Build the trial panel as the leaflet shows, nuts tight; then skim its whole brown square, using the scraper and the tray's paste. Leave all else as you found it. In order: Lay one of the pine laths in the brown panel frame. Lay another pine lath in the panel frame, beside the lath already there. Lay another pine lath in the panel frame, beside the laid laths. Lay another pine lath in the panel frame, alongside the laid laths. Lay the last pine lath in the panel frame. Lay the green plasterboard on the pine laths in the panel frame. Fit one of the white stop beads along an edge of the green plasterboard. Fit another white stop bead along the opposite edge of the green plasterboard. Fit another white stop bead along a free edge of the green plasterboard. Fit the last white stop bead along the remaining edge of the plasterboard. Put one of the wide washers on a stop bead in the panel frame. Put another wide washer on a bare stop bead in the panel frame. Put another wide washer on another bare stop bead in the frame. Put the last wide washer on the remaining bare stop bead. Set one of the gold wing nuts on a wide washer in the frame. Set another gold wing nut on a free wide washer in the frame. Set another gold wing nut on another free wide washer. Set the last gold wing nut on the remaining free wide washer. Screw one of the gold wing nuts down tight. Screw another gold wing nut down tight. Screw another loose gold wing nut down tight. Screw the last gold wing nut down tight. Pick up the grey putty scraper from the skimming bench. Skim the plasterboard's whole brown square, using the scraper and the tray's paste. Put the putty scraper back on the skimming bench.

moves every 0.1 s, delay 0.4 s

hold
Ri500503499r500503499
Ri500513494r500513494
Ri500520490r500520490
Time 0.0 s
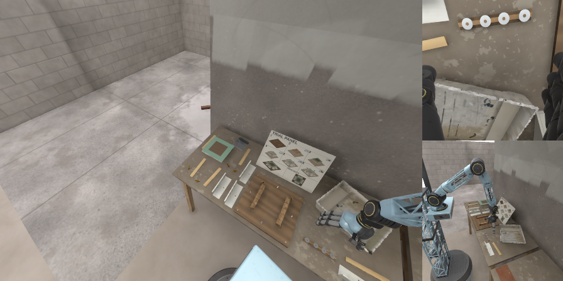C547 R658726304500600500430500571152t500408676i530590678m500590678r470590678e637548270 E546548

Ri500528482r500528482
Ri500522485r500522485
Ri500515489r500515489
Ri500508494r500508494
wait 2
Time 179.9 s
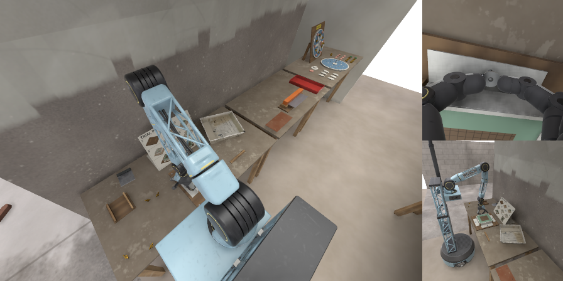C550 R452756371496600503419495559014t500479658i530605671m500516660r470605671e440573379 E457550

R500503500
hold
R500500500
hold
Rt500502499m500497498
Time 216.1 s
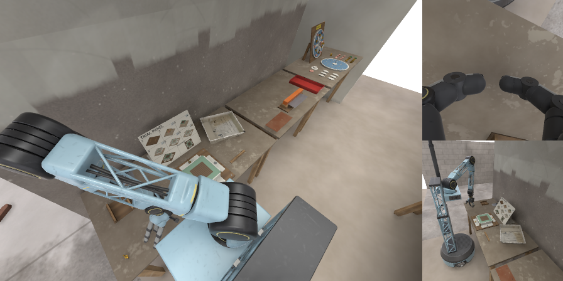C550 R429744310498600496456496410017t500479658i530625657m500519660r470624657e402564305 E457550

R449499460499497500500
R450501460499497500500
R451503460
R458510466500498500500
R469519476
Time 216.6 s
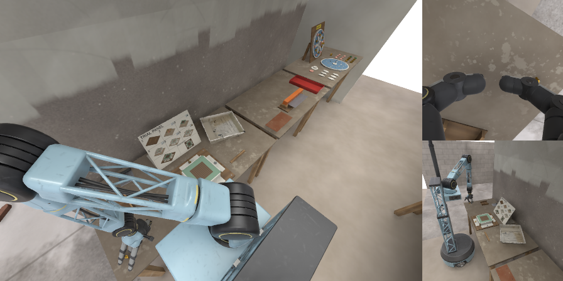C550 R402744289498600496463495407017t500479658i530625657m500519660r470624657e404559292 E457550

R483522486499499501500
R493516495
R499508500
R501502501
hold
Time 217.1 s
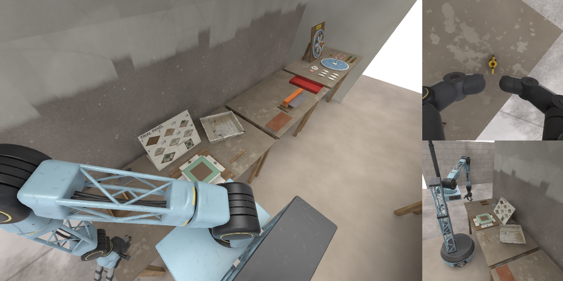C550 R381751271499600495466495406017t500479658i530625657m500519660r470624657e400567284 E457550

hold
hold
hold
R502511502500499500500
R504522503501499500500
R504526503
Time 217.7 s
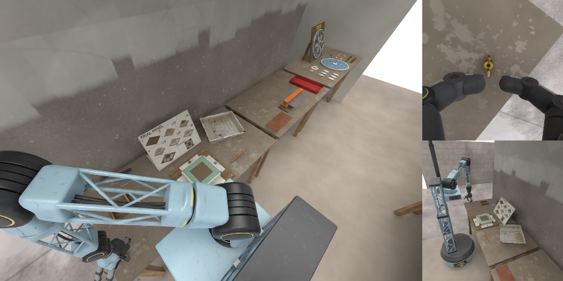C550 R381753271498600495466494406017t500479658i530625657m500519660r470624657e399569284 E457550

R502521501
R501512501
hold
hold
hold
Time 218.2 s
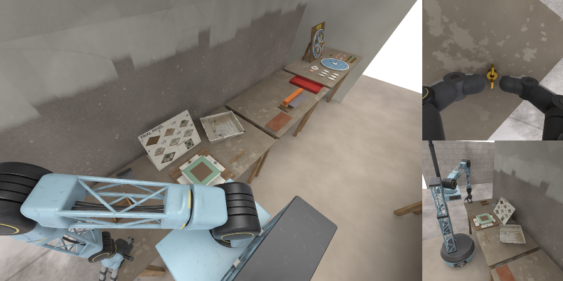C550 R382762272498600496467495406017t500479658i530625657m500519660r470624657e395578282 E457550

hold
Rt500502500m500498500
Rt500505500m500495500
Rm500495500
Rt500504500m500495500
Rt500504500m500495500
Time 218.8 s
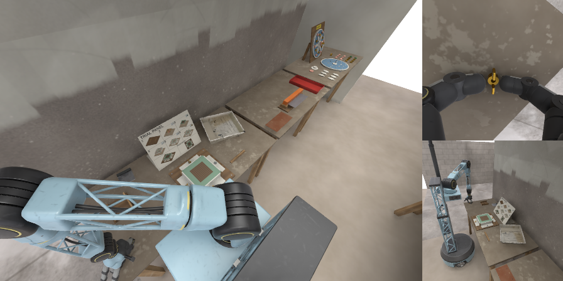C550 R382763272498600496467495406016t500479658i530625657m500519660r470624657e395579281 E457550

Rt500499500m500499499
Rt500500499i500498502m500496498r500498502
Rt500501498i500493506m500495496r500493506
Rm500495497
Rt500503499i500492506r500492506
Ri500492506m500495498r500492506
